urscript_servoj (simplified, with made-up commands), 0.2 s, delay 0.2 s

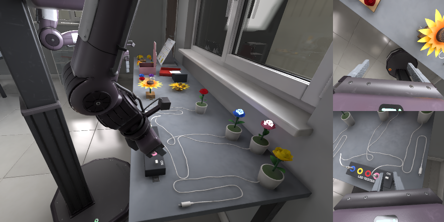R joints -50 87 -59 104 54 -8 89, 121 -454 126, 55 0 -83, -18 -98 -12, 26. L joints -16 0 3 112 6 -96 -9, 366 249 167, 0 0 -100, 0 -100 0, 110. Torso joints 902. Base. Camera -102 -720 456, 58 64 -50, 76 -65 5
right: servoj([-0.8804, 1.5213, -1.0281, 1.8101, 0.9409, -0.1456, 1.5483])
right: rq_move(194)
left: servoj([-0.2811, -0.0016, 0.0473, 1.9547, 0.1131, -1.6756, -0.1591])
left: rq_move(0)
set_torso([0.902])
set_base([0.000, 0.000, 0.0000])

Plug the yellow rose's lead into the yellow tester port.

right: servoj([-0.8378, 1.7721, -0.9807, 1.8222, 0.5713, -0.0985, 1.9446])
left: servoj([-0.2822, -0.0026, 0.0483, 1.9558, 0.1129, -1.6754, -0.1600])
set_base([0.000, 0.000, -0.0001])
